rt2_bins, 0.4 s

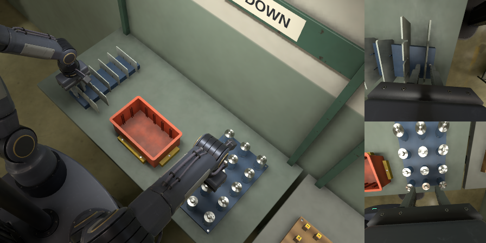R 378 -293 181, 0 0 -100, 0 -100 0, 50. L 359 318 55, 0 0 -100, -100 0 0, 26. Base. Camera 79 -458 1138, 37 32 -87, 69 -72 3

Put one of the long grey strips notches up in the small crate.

0 128 128 128 128 128 128 139 127 128 124 128 127 128 255 128 128 128
